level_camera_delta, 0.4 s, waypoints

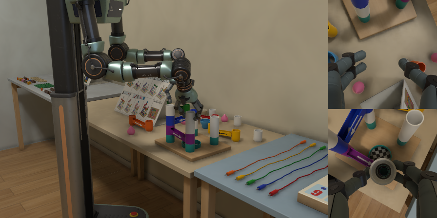R 105 387 1327, 18 87 45, 93 0 -37, 32, tips 0 -25 146, 12 24 147, -12 25 146. L 67 407 1651, -4 92 -39, -98 -11 -16, 55, tips 0 37 145, 12 -35 147, -12 -36 147. Base. Camera 566, 0 26 96, 100 1 0

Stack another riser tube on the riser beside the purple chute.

R500498500500500500504t500497500i500503500m500502500 L538479534504491488495t500496500i500503499m500503499 B500500500
